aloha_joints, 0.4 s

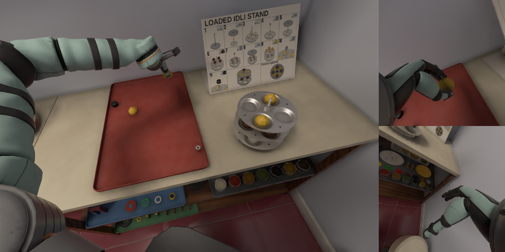R joints 41 134 -76 144 23 -15 98, 303 -408 72, -7 6 -100, 100 -2 -7, 81, tips 13 -10 103, 18 89 104, 3 90 105. L joints 96 76 -92 95 -146 68 -88, 656 347 137, 30 -18 -94, -68 -73 -7, 29, tips 13 -18 104, 20 -60 106, 5 -60 105. Torso joints 178. Base. Head 22 41. Camera 178 31 507, 54 28 -79, 36 -93 -8
[1.678, 1.326, -1.608, 1.655, -2.548, 1.186, -1.533, 0.36, 0.013, -0.018, 0.104, 0.020, -0.060, 0.106, 0.005, -0.060, 0.105, 0.716, 2.347, -1.335, 2.512, 0.400, -0.263, 1.713, 1.00, 0.013, -0.010, 0.103, 0.018, 0.089, 0.104, 0.003, 0.090, 0.105, 0.178, 0.000, 0.000, 0.000, 0.381, 0.720]

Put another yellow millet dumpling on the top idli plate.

[1.789, 1.258, -1.580, 1.809, -2.489, 1.218, -1.631, 0.18, 0.014, -0.024, 0.103, 0.020, -0.056, 0.105, 0.005, -0.059, 0.104, 0.717, 2.347, -1.336, 2.511, 0.399, -0.262, 1.713, 1.00, 0.013, -0.010, 0.103, 0.018, 0.089, 0.104, 0.003, 0.090, 0.105, 0.178, 0.000, 0.000, 0.000, 0.381, 0.720]
